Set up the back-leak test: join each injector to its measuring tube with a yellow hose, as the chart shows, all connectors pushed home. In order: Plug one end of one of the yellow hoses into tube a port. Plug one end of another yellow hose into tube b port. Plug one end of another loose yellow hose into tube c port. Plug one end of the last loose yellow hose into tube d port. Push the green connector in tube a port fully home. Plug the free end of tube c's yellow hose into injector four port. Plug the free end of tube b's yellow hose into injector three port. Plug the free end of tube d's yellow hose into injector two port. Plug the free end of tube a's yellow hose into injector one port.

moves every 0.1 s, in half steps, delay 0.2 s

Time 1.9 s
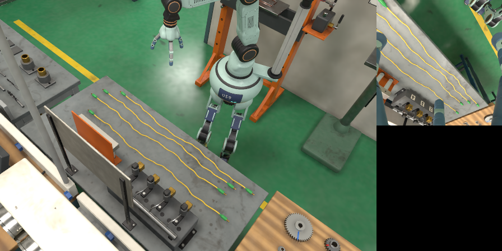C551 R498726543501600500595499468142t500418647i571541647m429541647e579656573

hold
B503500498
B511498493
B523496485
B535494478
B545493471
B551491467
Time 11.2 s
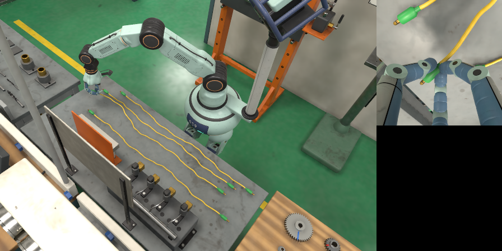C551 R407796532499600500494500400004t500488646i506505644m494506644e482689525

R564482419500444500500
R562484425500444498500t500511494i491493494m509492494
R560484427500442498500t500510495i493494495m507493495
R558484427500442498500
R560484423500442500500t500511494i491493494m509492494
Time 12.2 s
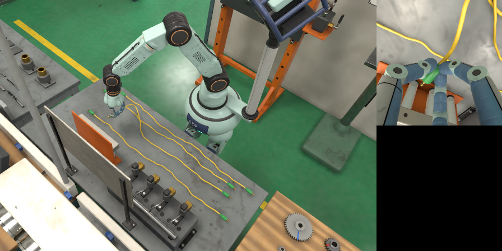C551 R442787489499600500583501445003t500488646i505504644m494506644e507669506

R551490404t500513493i489492492m511491492
R534496416
R519498431
R508502450498500500500
R501502470
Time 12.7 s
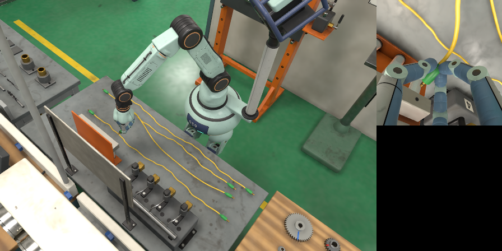C551 R454785464499600500588501452002t500488646i505504644m494506644e513668498

R499502486
Rt500511494i492494494m509492494
Rt500509496i494495496m507494496
hold
hold
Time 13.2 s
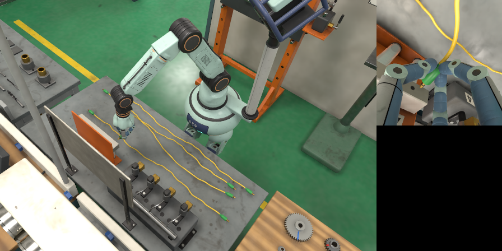C551 R454785461499600499588500453003t500488647i505504644m494506645e513669496

R494496502506504496500t500510495
R488494499512508491500
R486496497512508491500
R488498495508504494500
R492498496504502496500
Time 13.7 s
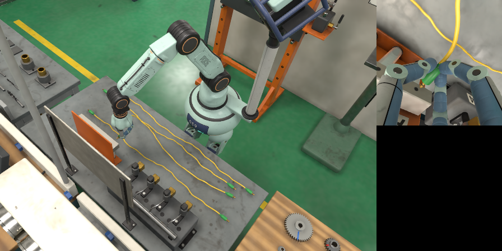C551 R452785461504600506586499449003t500488647i505504644m493506645e510671494

R494498494
R494500494
R494502492t500511495i493494496m508493495
R494500492t500510495i494495496
R496500494
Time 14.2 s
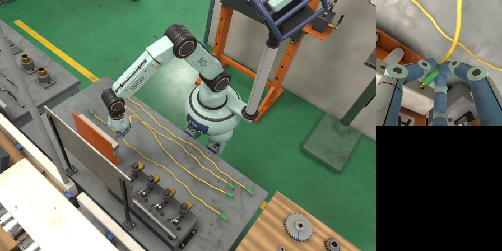C551 R450784459506600508585499448003t500488647i505504644m493506645e508673493

R498500496
hold
Rt500511495i492494495
Rt500512494i491493494m510492494
Rt500511495i492494495m508493495
